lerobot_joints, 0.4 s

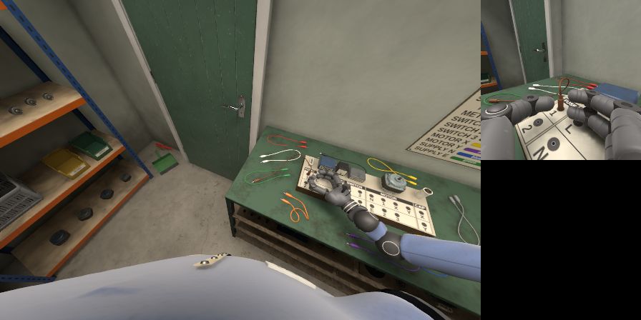R joints 60 73 -123 124 47 -3 147, 619 -267 93, 80 59 -13, 58 -81 -9, 20, tips 0 -22 158, 15 20 160, -15 21 160. Torso joints 786. Base. Camera 129 6 754, 60 12 -79, 19 -98 -1
{"j1.pos": 60.0, "j2.pos": 73.3, "j3.pos": -122.9, "j4.pos": 124.0, "j5.pos": 46.6, "j6.pos": -2.9, "j7.pos": 147.2, "grip.pos": 13, "thumb_x.pos": 0.0, "thumb_y.pos": -22.0, "thumb_z.pos": 158.4, "index_x.pos": 15.2, "index_y.pos": 20.4, "index_z.pos": 160.0, "middle_x.pos": -15.2, "middle_y.pos": 20.9, "middle_z.pos": 160.4, "t1.pos": 785.6, "forward.pos": 0.0, "left.pos": 0.0, "turn_left.pos": 0.0}

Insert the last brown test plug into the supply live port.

{"j1.pos": 69.0, "j2.pos": 86.0, "j3.pos": -118.7, "j4.pos": 129.4, "j5.pos": 23.8, "j6.pos": 6.3, "j7.pos": 151.6, "grip.pos": 13, "thumb_x.pos": 0.0, "thumb_y.pos": -21.9, "thumb_z.pos": 158.4, "index_x.pos": 15.2, "index_y.pos": 21.1, "index_z.pos": 160.2, "middle_x.pos": -15.2, "middle_y.pos": 21.5, "middle_z.pos": 159.9, "t1.pos": 785.6, "forward.pos": 0.1, "left.pos": 0.0, "turn_left.pos": 0.1}
